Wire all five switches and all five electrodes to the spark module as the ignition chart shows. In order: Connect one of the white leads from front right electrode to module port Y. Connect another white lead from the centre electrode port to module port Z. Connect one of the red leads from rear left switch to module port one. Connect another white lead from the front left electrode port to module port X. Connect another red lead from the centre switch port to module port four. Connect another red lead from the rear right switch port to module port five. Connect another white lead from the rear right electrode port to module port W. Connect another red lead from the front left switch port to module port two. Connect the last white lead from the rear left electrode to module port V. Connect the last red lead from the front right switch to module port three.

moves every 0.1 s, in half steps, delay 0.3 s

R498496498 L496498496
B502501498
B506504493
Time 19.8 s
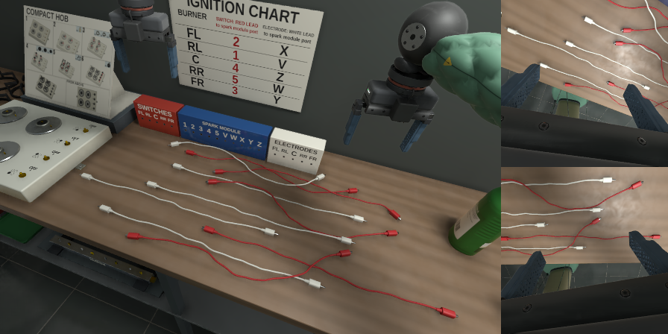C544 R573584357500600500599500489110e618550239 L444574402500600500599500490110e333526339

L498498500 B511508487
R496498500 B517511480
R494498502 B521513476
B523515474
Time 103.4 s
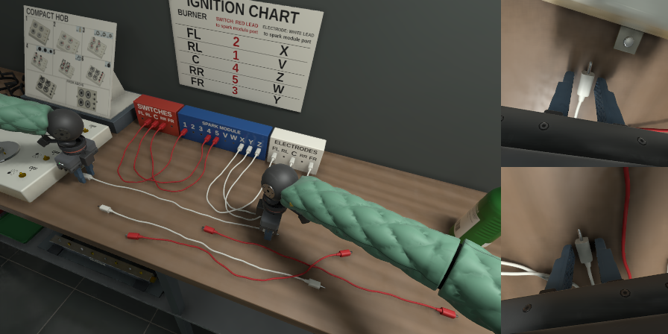C544 R526667353500600500471500404028e605580259 L375667398490599503528500596028e276556350

hold
R502480498 L504478498500502500500
R504458502500496500500 L510456500500504500500e514484510
R506426508500490500500 L528426504500510500500e522466516
R510404518500482500500 L550402508500518500500e534460524
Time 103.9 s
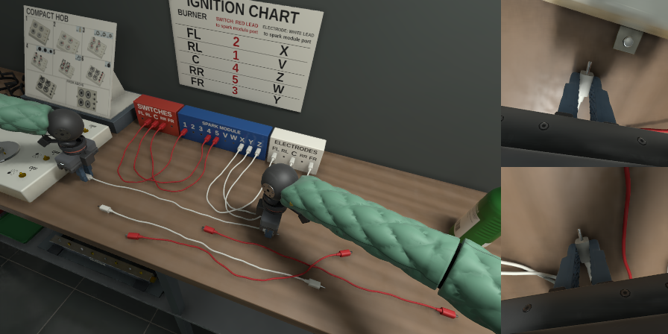C544 R526667353500600500471500404014e605580259 L375667398490599503528500596014e276556350

R518406532500470500500 L582404512500530500500e564464544
R524422544500460500500 L612420518500542500500e588468560
R530440554500454500500 L632438527500548502500e614470572
R532458556500452500500 L636458529500550502500e622478571
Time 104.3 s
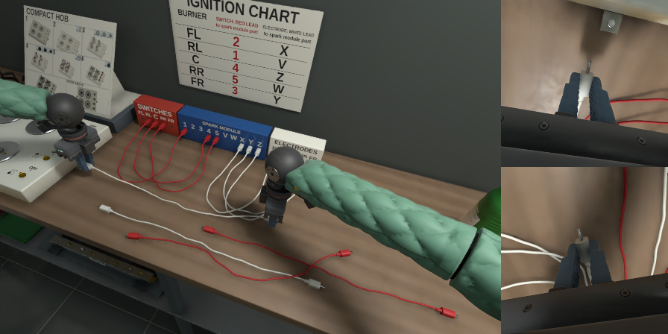C544 R528650357500600500482500402014e606572259 L383650400491599504538500592014e281548354

R532468560500450500500 L640468529502552500500e626486565
R530476562500448498500 L642476531502554498500e632498561
R530486562502446498500 L640486533502556498500e634508555
R530494564502446500500 L636496537502556498500e636516549
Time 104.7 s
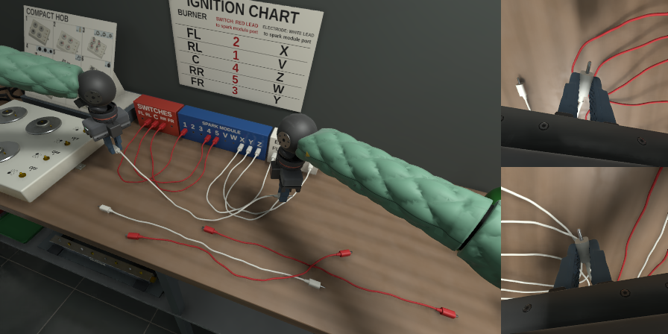C544 R534639369500600500517500401014e604568265 L411638406491599507569501572014e305541368

R530504566500446500500 L634506539502556498500e634522541
R532512570502446498500 L636512543502556498500e638530535
R530520572502444498500 L636522547502558498500e640542529
R530524572502444498500 L634526547502558498500e642552523
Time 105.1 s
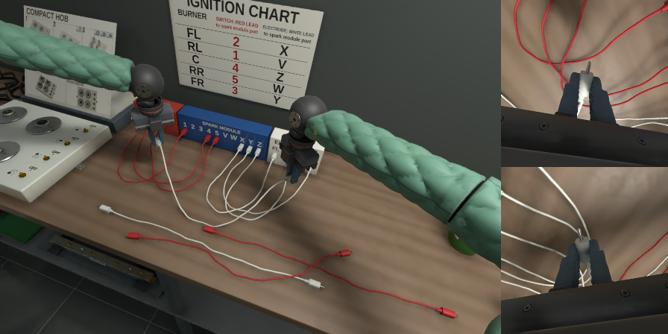C544 R542637383500600500554500416014e601567273 L442637414495599510593501538014e332542377

R530530570502446500500 L628532547502556500500e642562515
R528536568502450500500 L620538547502552498500e638566507
R524548556502462498500 L592550540502540498500e612568498
R516552542502474498500 L558554532502526498500e588564496
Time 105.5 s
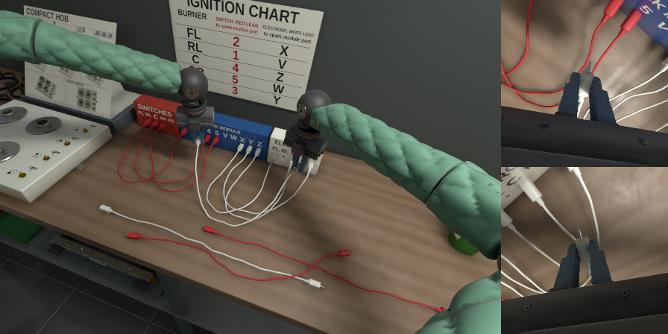C544 R549642400500600500584500445014e595569283 L473642424500599511600500495014e360549382

R506546524 L524546520502512498500
R500528510 L502530512
R496514500 L494518504
hold
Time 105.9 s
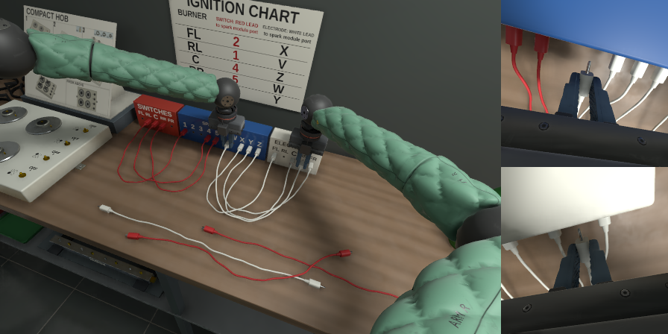C544 R555654411500600501595500468014e590574290 L492653432503599510595500469014e376559382

hold
R500498500500498500500
R498498500
hold
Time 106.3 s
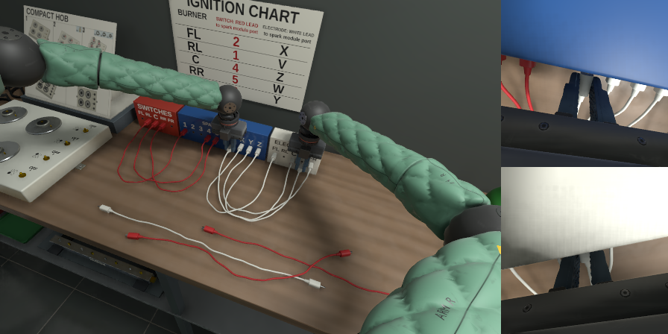C544 R555657412500600501595500468014e590575291 L492657433504599511595500469014e377561381

hold
hold
R496494498 L494496498
R494494498 L494496498
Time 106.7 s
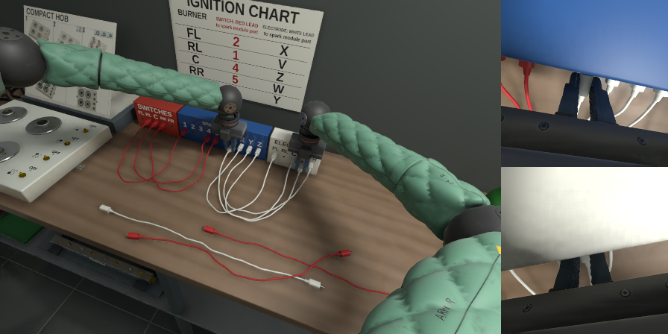C544 R555657412500600501595500469014e589575291 L492657434504599511595500469014e377561381

hold
hold
hold
R500496502 L498496502
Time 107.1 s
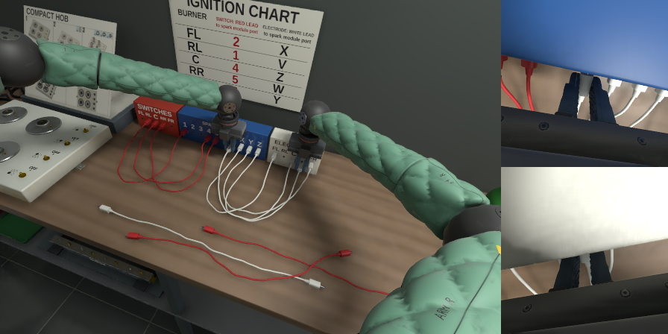C544 R554657412500600501595500469014e589575291 L491657434504599511595500469014e376561382

R500496506 L500496504
R502496508 L502498506
R502496510 L502498510
R504496516 L504496518
R506496522 L504496524
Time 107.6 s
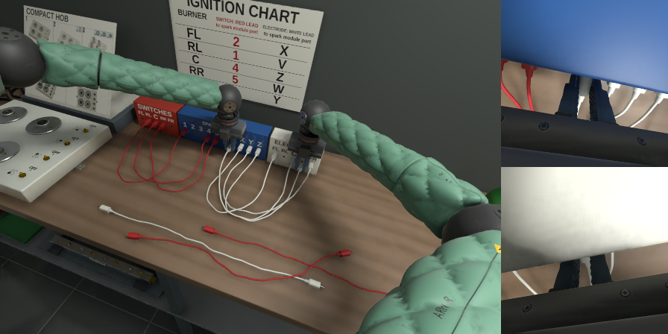C544 R555657413500600501595500469014e589575292 L492657434504599511595500469014e377561381

R506496526 L506494526
R506496526 L506494526
R506496522 L504496524
L504496518
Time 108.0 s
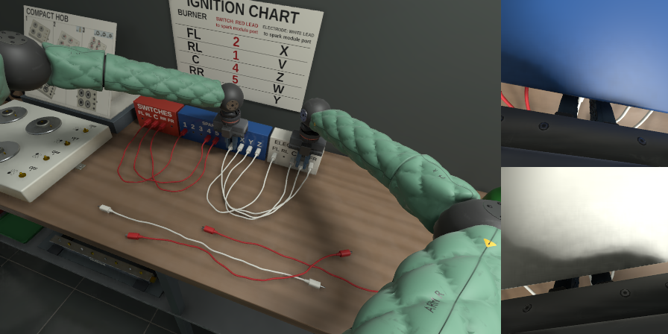C544 R556657417500600500595500469014e586576295 L493657438503599510595500469014e380564381

R502496508 L500496510
R500496500 L498496500e510496500
R498496498 Le506498498
L496494500
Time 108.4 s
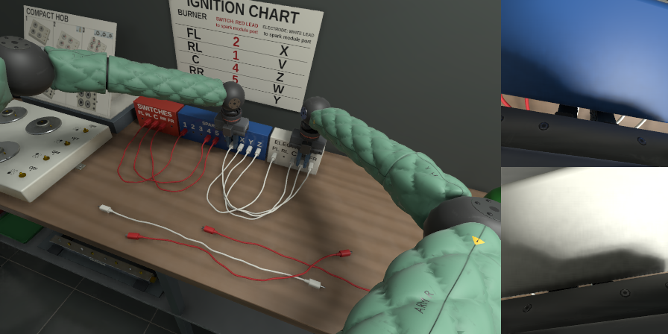C544 R556657417500600500595500469014e585577297 L493657439503600509595500469014e382565381

hold
hold
R498496502502500498510 L498494502502500500510
R500496504502500498505 L498494504502500500505
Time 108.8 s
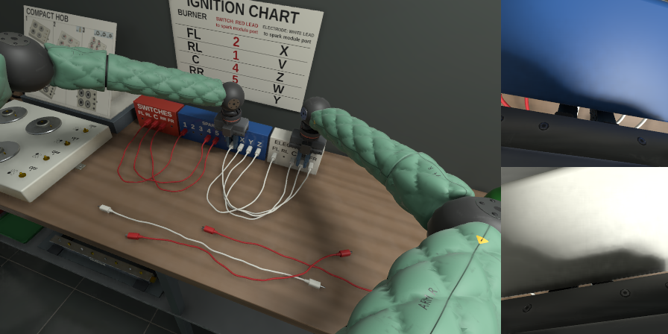C544 R556657417500600500595500469014e586576296 L493657439504599510595500469014e381563381

hold
R496494498
L498494494
R496490494 L498490494
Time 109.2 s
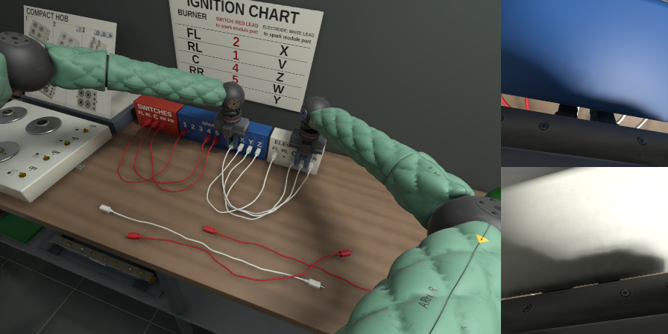C544 R556657418501600501595500469021e586576296 L493657439503599510595500468024e381563381

R498478492 L496478494
R498464490500502500500 L492466490500498500500
R500452476500508500500 L482452472500492500500
R504450458500514500509 L468448450500484500521
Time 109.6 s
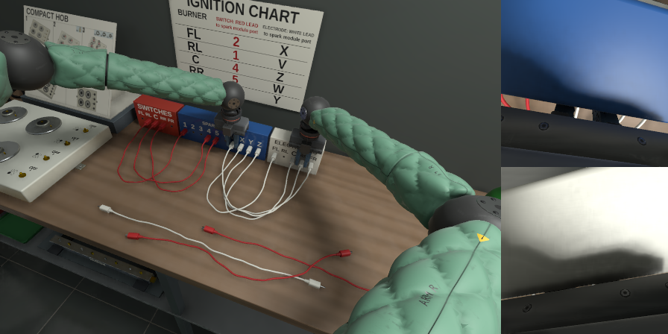C544 R556656418501600501595500469019e587575295 L493656439503599511595500469019e380561381

R514464430500524500500 L444464420498470500500e454474504
R522488408500534500500 L426488394496460500500e436476502
R526506400500538502500 L418506382494456500500e432488500
R524512402498536502500e534510436 L421514380494454500500e438500500
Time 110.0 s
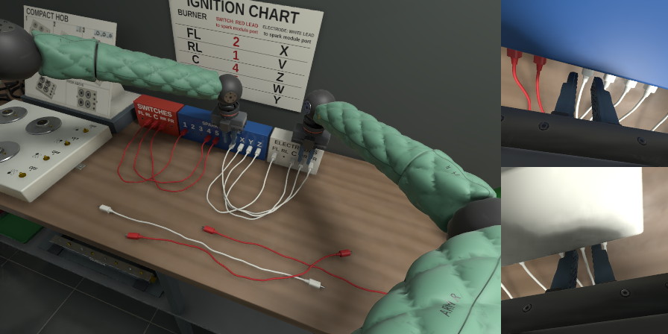C544 R557648413501600501593500464019e590572290 L490648433503599511597500475019e374556382

R526516402498538500500e530504436 L418518382494452500500e440508498
R526514402498538500500 L418516382494454500500e438504496
R524516402498538502500 L419518380494454500500e440508494
R524512402500538500500 L419516380494454500500e442514494
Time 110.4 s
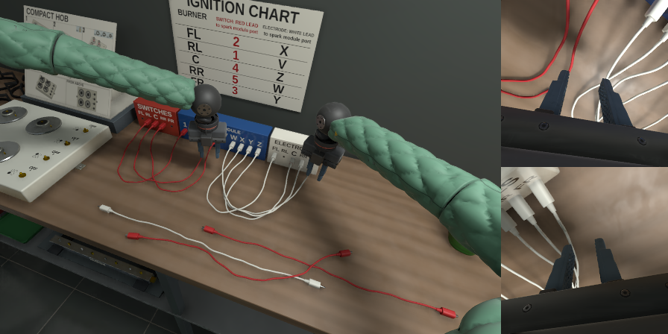C544 R563648390501600501578500438028e603571267 L472648406500600509599499511040e352549381

R526514400500538500500 L419518380494454500500e442516492
R526512400498536500500 L419518380494454498500e444518490
R526516400498536502500 L421520380494454498500e442522490
R524510404500536502500 L422516384494454498500e446526488
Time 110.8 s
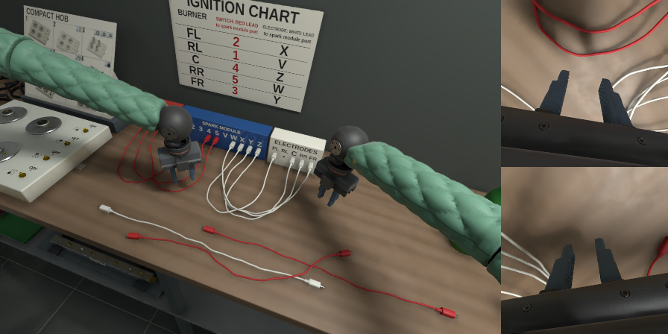C544 R570652369501600501557500418028e610571247 L455652380498600505590499544040e336549379

R520514416500532500500 L432516400496462498500e456530488
R516510432498526500500 L444512418496468498500e460524490
R512502454498518500500 L460506444498478500500
R506502472500510500500 L474506466498486500500
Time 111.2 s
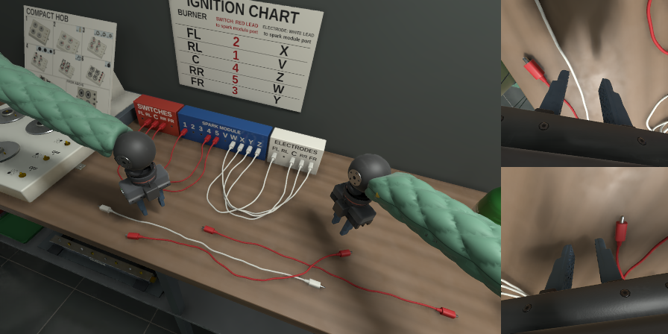C544 R575656347500600501532501405028e614571227 L438656355499600502570499571040e323553376

R502502488500504500500 L488502484
hold
hold
hold
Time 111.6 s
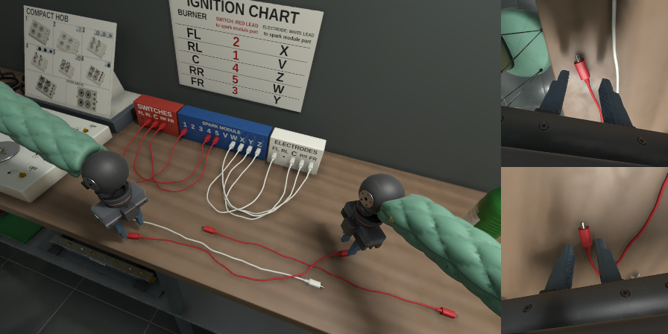C544 R578657339500600500521500402028e614570221 L431658345500600500559500581040e318555375

hold
hold
L498500498
L498500498
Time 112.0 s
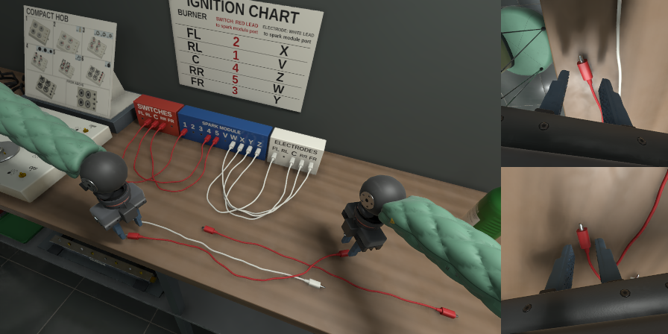C544 R578658338500600500521500402028e614570221 L431657344500600500559500581040e318555374

hold
hold
hold
R498506498 L498508498
R498518498 L496520500
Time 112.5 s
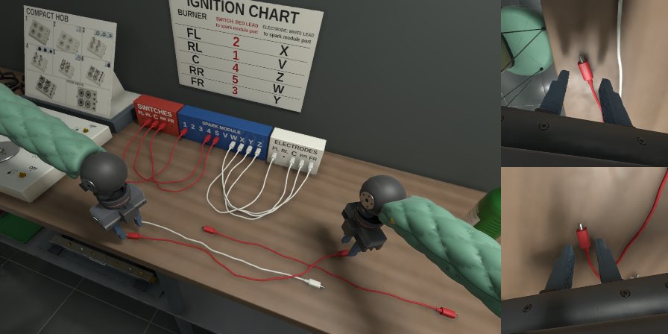C544 R578658338500600500521500402028e614570221 L431658344500600500559500581040e318555375

R496532498 L496532500
R496536500 L498538502
R498528500 L498530500
R498516500 L498518498e512510504
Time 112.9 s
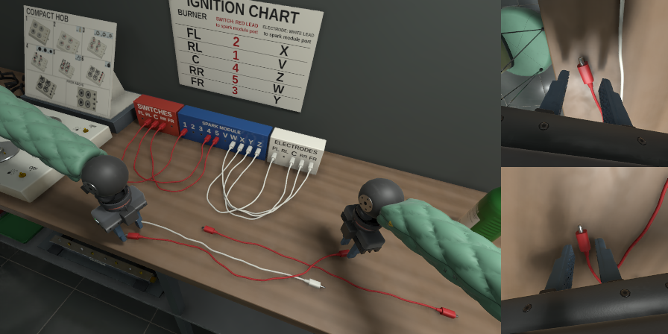C544 R578662338500600500521500402028e614571222 L431662344500600500559500581040e319558375

R498506498
hold
L496498498
R496496498500500500472 L496498498500500500460
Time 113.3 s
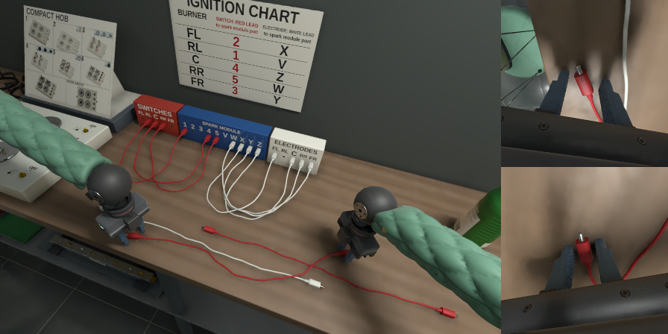C544 R578667339500600500521500402028e614573223 L431667345500600500559500581040e320561375

hold
hold
hold
hold
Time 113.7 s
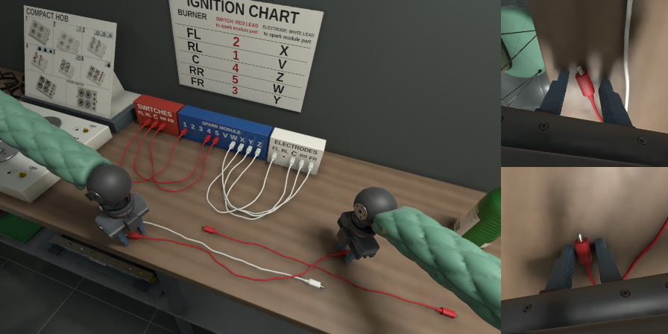C544 R578667338500600500521500402028e614573223 L431667344500600500559500581027e320561375

hold
hold
hold
hold
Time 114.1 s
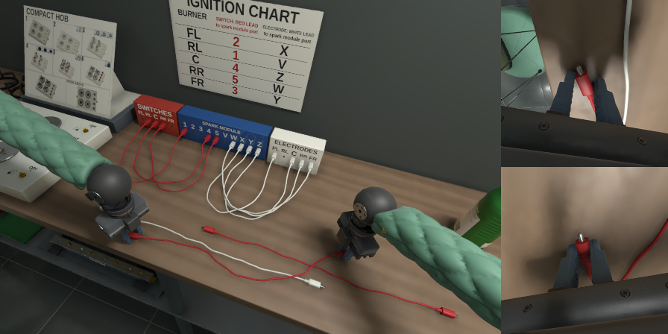C544 R578667339500600500521500402015e614573223 L431667345500600500559500581025e320561375

hold
hold
hold
R500496500
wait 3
L500498502500518500500
L500498504500536500500
L500498506500548500500e516486506
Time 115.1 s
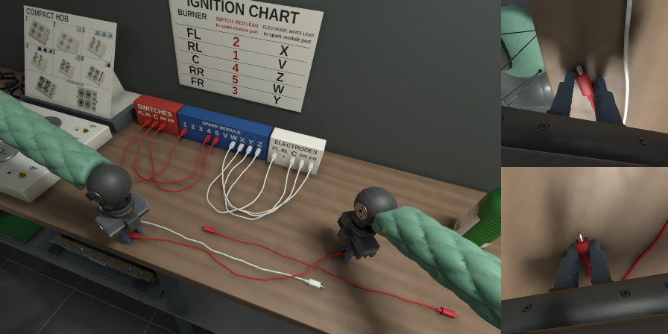C544 R578667339500600500521500402014e614573223 L431667345500600500559500581025e320561375

L500498508500554500500
L500498508500550498500
L500500504500542500511e514488504
L498498502502524500500
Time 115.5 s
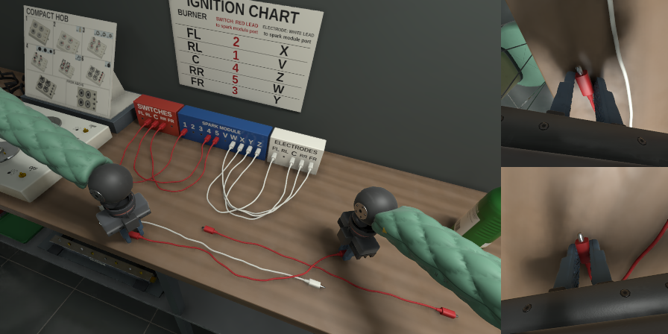C544 R578667339500600500521500402014e614571224 L432667346500600500579500561025e322558376

R498496498
hold
L498500500500498500500
L498498500500482500500
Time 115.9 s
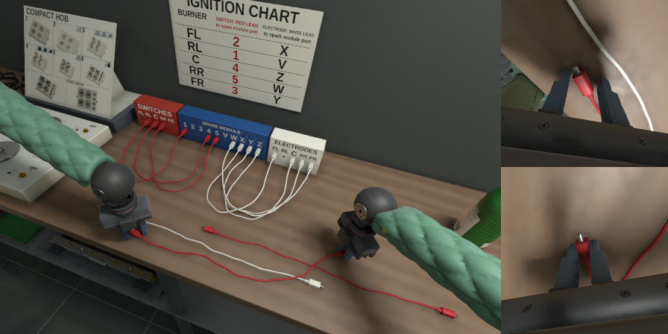C544 R578667339500600500521500402014e614573223 L432667347500600500592500540036e323556376

L498498498500462500500
L498498498500448500500e498520502
L496498498500444500500
L496498498500446498500e496518500
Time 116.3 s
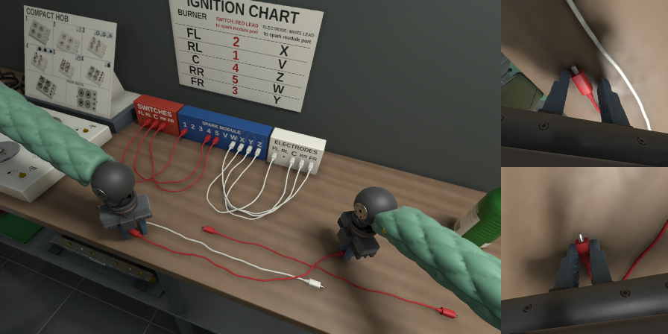C544 R578667339500600500521500402014e614573223 L432667347500600500588500548036e322558376

L498500496500456498500
L498496498500474500500
hold
hold
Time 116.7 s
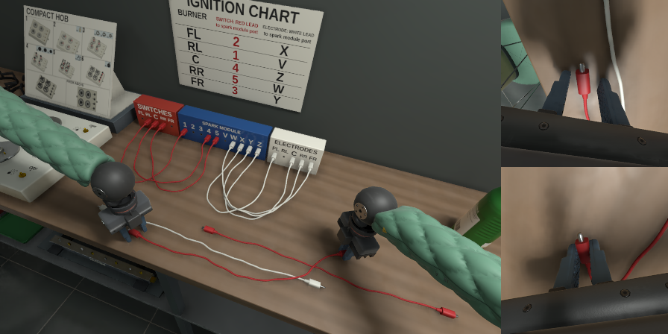C544 R578667339500600500521500402014e614573223 L432667347500600500562500579036e320561375

hold
L494498498500496500488
L492498500500490500464
L492498500
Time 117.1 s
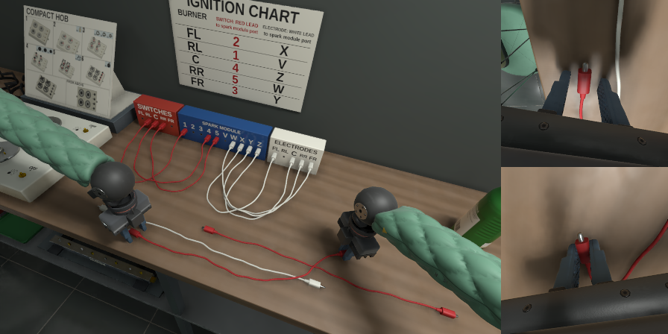C544 R578667339500600500521500402014e614573223 L432667347500600500556500583036e320561375

hold
L498498498
hold
hold
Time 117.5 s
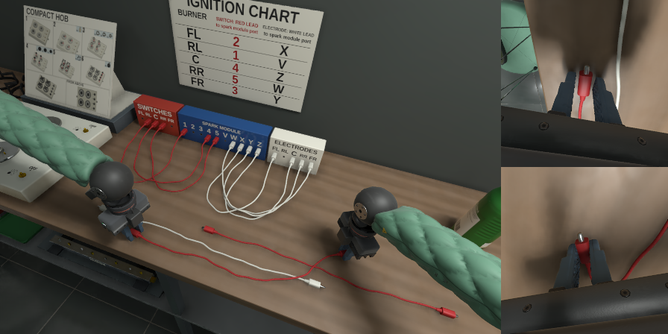C544 R578667339500600500521500402014e614573223 L431667347500600500552500585015e319562375

hold
R492480500 L494482502
R484460504500498500500e498502516 L486462506500502500500e488472496
R466430510500494500500e500488524 L472432518500506500500e468450490
R444412516500492500500e498480536 L458412530500512500500e446444476
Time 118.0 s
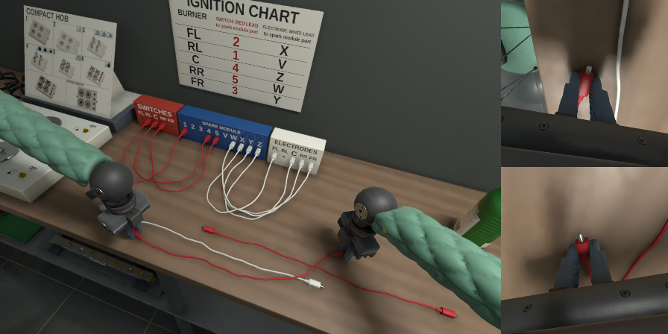C544 R578667339500600500521500402014e614572223 L431667347500600500552501585014e318561375

R418410530500488498500 L438412548500518500500e426446464
R396420538500482500500 L420422566498522502500e408456454
R380432545500480500500 L408434576498524502500e404466446
R376444547500480500500 L406446578500524502500e414476446
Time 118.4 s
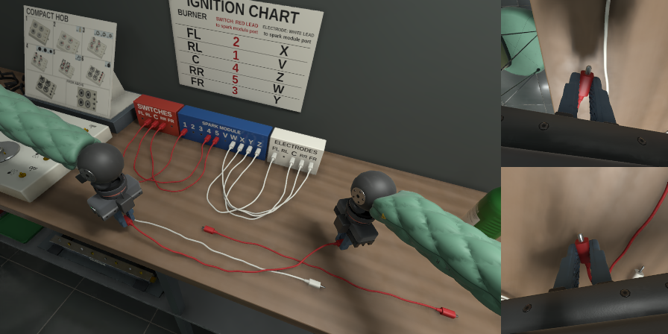C544 R570652342500600500525500403014e614569228 L424652352500600500558500582014e305549369

R376454547500480500500 L406452578500526502500e420486446
R378458545500480500500 L406456578500528502500e430492448
R374458545500478500500 L404458578500528502500e438498450
R374458545500478500500 L406460578500526502500e450496456
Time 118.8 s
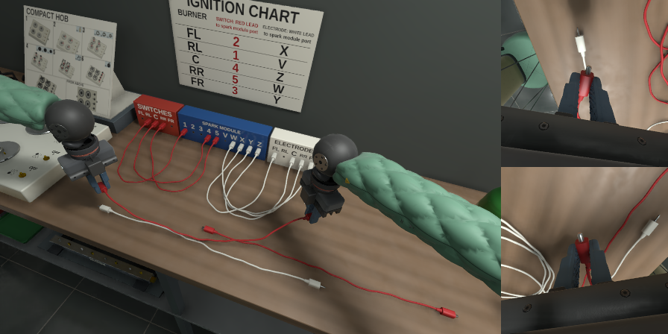C544 R547639351500600500538500407014e611567243 L407640367499600499570501571014e288544358

R376466551500478500500 L414466582500528504500
R378472561500478500500 L426472586500530504500
R388484576500478502500 L450484590500530502500
R394496588502474502500e415504626 L472494596500532502500e528496526
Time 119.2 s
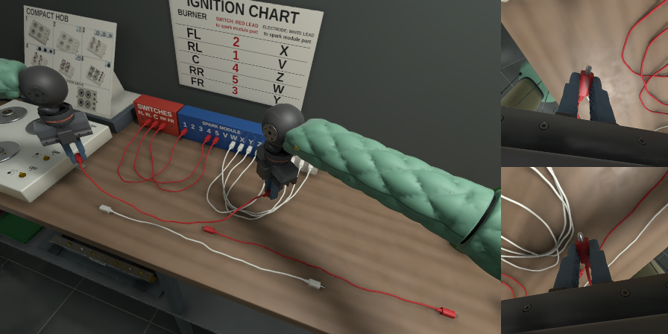C544 R516630363501600500554500416014e600565274 L384630387498600499585503553014e270543343

R410510598502474500500e412506616 L500510596502534504500e554492548
R420520606502474500500e406516610 L524520598502534504500
R430530608502474500500e404524600 L538526594502532502500
R432532610502474500500e400522594 L546528592502534502500
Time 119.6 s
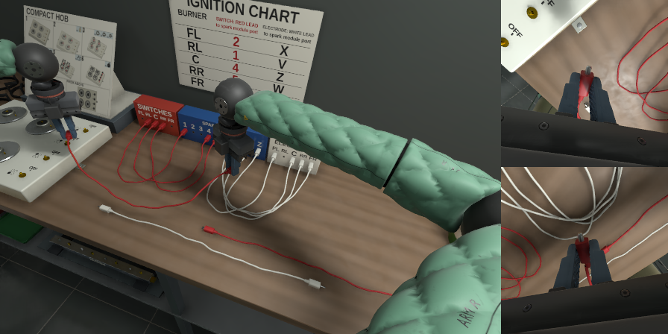C544 R491628381501600500569500427014e583565300 L374628408496600498595504532014e272542346

R432534610502474500500 L546534590502534502500
R432530612504476500500 L546530592502532502500
R434534610504476500500 L544532592504532502500e602528564
R432538612502474500500 L548536594504534502500e606530560
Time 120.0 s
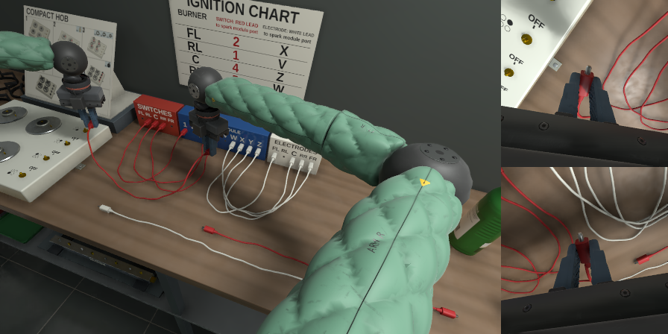C544 R477634403501600499580499440014e568568315 L380634427494600499599506510014e284542355

R440540608502476500500 L546538590504532502500e606542556
R446544602504478500500 L544544584502528502500e608550552
R464548578504484500500 L536548564502520502500e592552540
R482550552504490500500 L526550544502514500500e576548530
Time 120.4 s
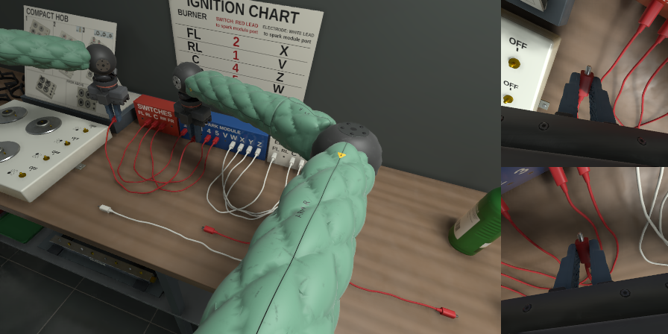C544 R459643431501600499591499459014e537574335 L390643451493600502598508482014e306548369

R500540526 L516540520e554544520
R506530508 L510528506502502500500e544538516
R510514500 L504512500e534532512
R506504498500500500500 L502502498e530524510
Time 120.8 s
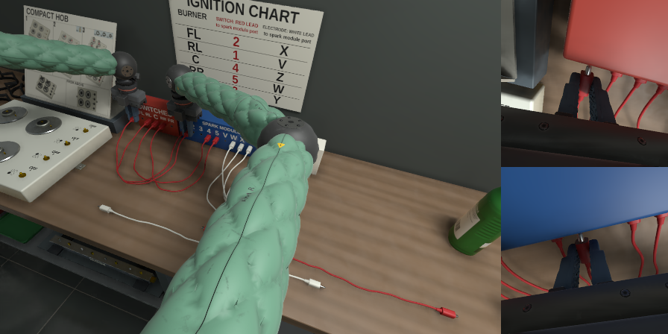C544 R451654447500600501595500469014e521579341 L396654465492600503595508469014e318555374

Le528522510
R502496498
hold
hold
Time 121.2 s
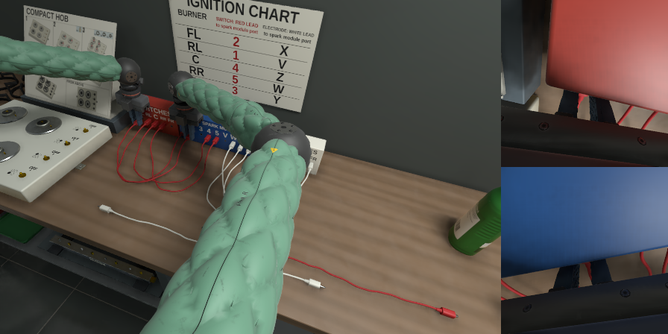C544 R452657448500600501595500469014e521581341 L396657466492600504595508469014e319556375

R504496496 L504494496
R506496494 L506494494
L506494496
hold
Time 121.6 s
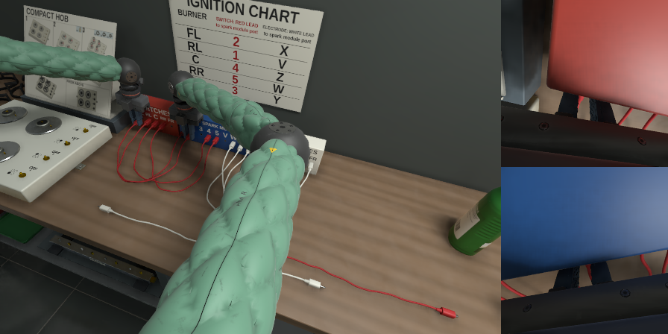C544 R452657448501600501595500469014e521581341 L396657466492600504595508469014e319557375

hold
hold
R502496500 L500496500
R504494502 L502496502
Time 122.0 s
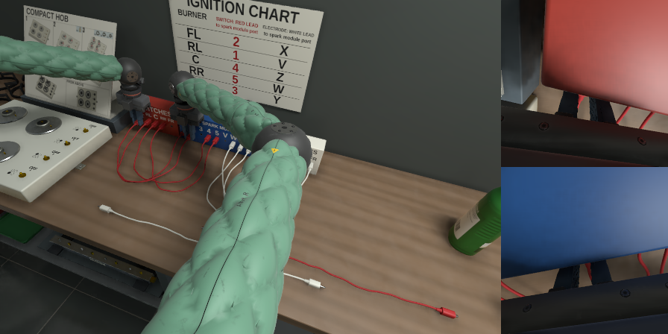C544 R452657448501600501595500469014e521581341 L397657466492600504595508469014e320557375

R504494506 L504496506
R504494510 L506496508
R506496512 L508496512
R508496516 L508496516
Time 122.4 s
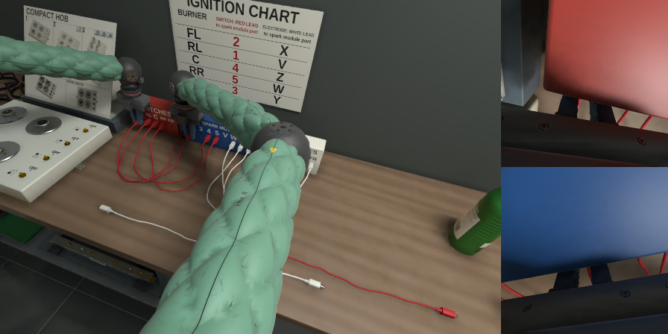C544 R453657449501600501595500469014e520581341 L397657467492600504595508469014e321557375

R510494520 L508496520
R510494522 L508496522
R508494518 L506496518
L506496516
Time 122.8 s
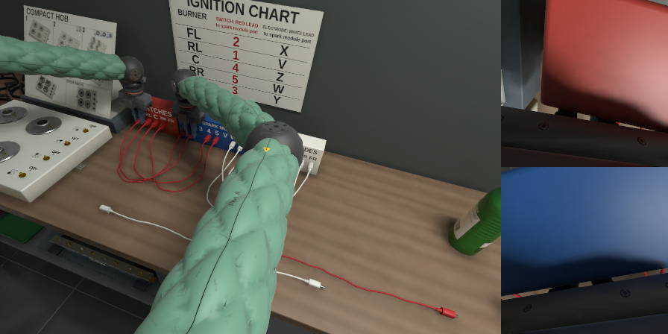C544 R453657451500600500595500469014e518581342 L398657469492600503595508469014e323558376

R504494508 L502496508
R502494498 L500496498
R502494496 Le508500500
hold
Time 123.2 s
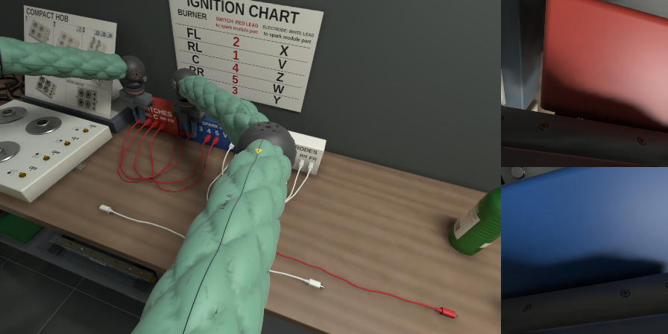C544 R453657451500600499595499469014e515582342 L398657470492600502595508469014e326560377

L502496498
hold
R504494498502500500510 L502496500502500500510
R504494500502500500505 L502496500502500500505
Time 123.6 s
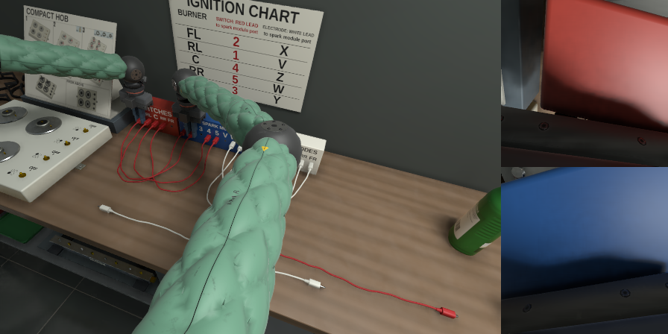C544 R453657451500600500595500469014e517581342 L398657470492600503595508469014e324558377

R504494502 L502496502
hold
L502494496
R500492492 L500492494
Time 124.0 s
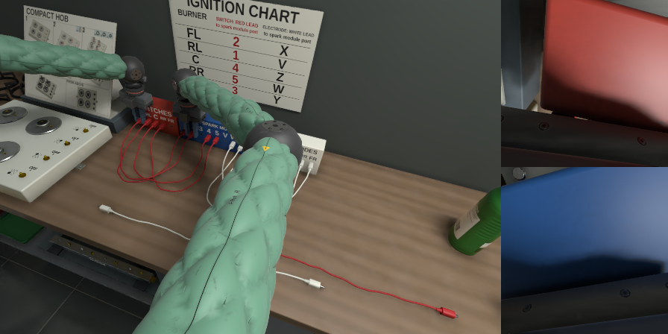C544 R454657452500600501595500469019e517581342 L398657470492600503595509469019e324558377

R500490492 L500488492
R500480492 L500478492
R502466490 L500466492
R514452476500506500500 L500452480500494500500
